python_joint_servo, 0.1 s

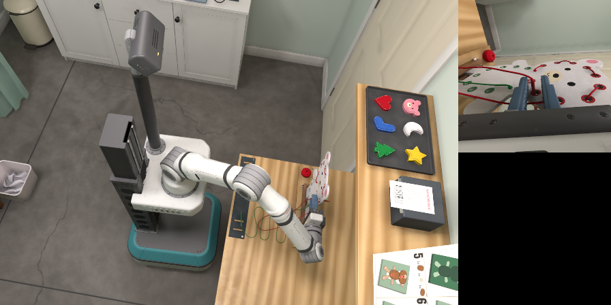R joints 29 46 89 65 99 131, 606 -70 243, 7 98 -18, 2 18 98, 19. Torso joints 474. Base. Camera 239 -630 1615, 1 47 -89, 99 11 7
arm.servo_j([0.499, 0.798, 1.551, 1.141, 1.735, 2.293])
arm.gripper.move(0.019)
torso.move(0.474)
base.move(0.000, 0.000, 0.000)

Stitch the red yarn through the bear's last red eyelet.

arm.servo_j([0.522, 0.808, 1.521, 1.127, 1.758, 2.304])
